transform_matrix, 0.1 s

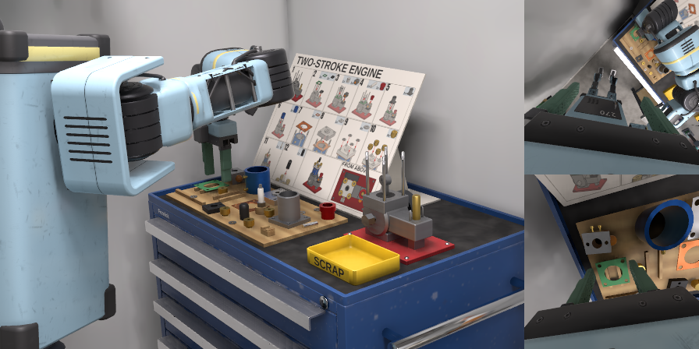R 554 -124 42, 0 1 -100, -56 -83 -1, 61. L 361 -10 478, 0 0 -100, 0 -100 0, 110. Base. Camera -997 -889 558, 88 37 -29, 37 -93 -6
right matrix: 0.827 -0.562 -0.002 0.554 -0.562 -0.827 0.009 -0.124 -0.007 -0.006 -1.000 0.042; gripper: 0.061
left matrix: 1.000 0.000 0.004 0.361 0.000 -1.000 0.002 -0.010 0.004 -0.002 -1.000 0.478; gripper: 0.110
base: 0.000 0.000 0.000

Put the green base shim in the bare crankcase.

right matrix: 0.827 -0.562 -0.002 0.554 -0.562 -0.827 0.009 -0.124 -0.007 -0.006 -1.000 0.036
